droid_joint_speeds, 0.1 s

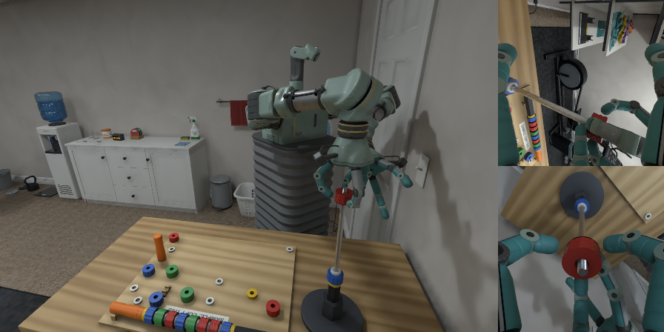R joints 106 32 -99 49 -122 123 4, 617 -324 386, 0 -1 -100, -87 49 0, 54, tips 0 -35 135, 30 17 137, -30 18 136. L joints 103 -12 -111 68 62 -45 -61, 645 -246 372, 71 -50 -50, 64 16 75, 142, tips 0 82 147, 71 -41 147, -71 -41 147. Torso joints 506. Base. Camera 969 -763 671, -83 44 -35, 48 87 -4

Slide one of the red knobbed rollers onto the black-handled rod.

[0.32, -0.17, -0.25, -0.40, 0.02, 0.34, -0.46, 0.67, 0.000, 0.035, -0.015, -0.021, -0.011, -0.020, 0.021, -0.011, -0.020, -0.39, -0.05, -0.07, -0.13, -0.50, 0.05, 0.20, 0.00, 0.000, 0.000, 0.000, 0.000, 0.000, 0.000, 0.000, 0.000, 0.000, 0.000, 0.000, 0.000, 0.00]
